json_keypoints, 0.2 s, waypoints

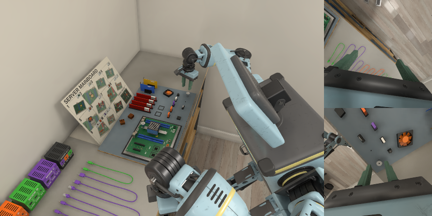R 237 -560 107, 0 0 -100, 60 -80 0, 36. L 526 200 297, 0 0 -100, 0 100 0, 110. Base. Camera 585 462 947, -14 -71 -69, -98 18 0
{"right": {"points": [237.3, -560.1, 227.1, 220.2, -537.3, 107.2, 254.2, -582.1, 107.0]}, "left": {"points": [526.0, 199.6, 417.2, 525.6, 264.6, 297.3, 525.7, 134.6, 297.2]}, "base": [0.0, 0.0, 0.000]}

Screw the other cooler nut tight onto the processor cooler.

{"right": {"points": [222.2, -570.5, 200.0, 202.5, -550.5, 80.0, 241.9, -590.6, 80.0]}, "left": {"points": [525.6, 199.5, 419.7, 525.5, 264.5, 299.7, 525.5, 134.5, 299.7]}, "base": [-0.1, -0.1, 0.000]}
